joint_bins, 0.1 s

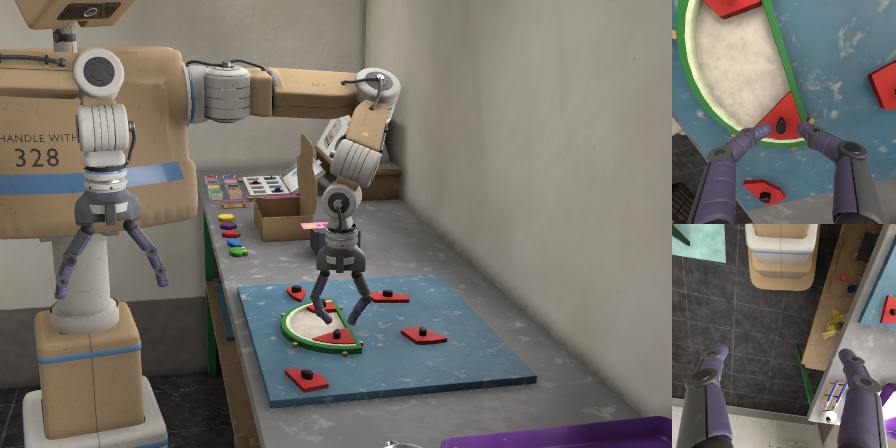R joints 108 -15 -96 74 -84 19 89, 347 23 249, 0 0 -100, 0 100 0, 126, tips 0 -74 146, 0 74 147. L joints 86 90 -118 127 -63 -19 7, 185 456 69, 0 0 -100, 44 90 0, 28, tips 0 23 145, 0 -22 146. Torso joints 589. Base. Camera 1545 -98 693, -89 35 -29, 37 93 1

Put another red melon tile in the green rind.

128 128 128 128 128 128 128 255 128 128 128 128 128 128 127 147 132 125 127 132 139 60 128 128 128 128 128 128 128 128 128 128
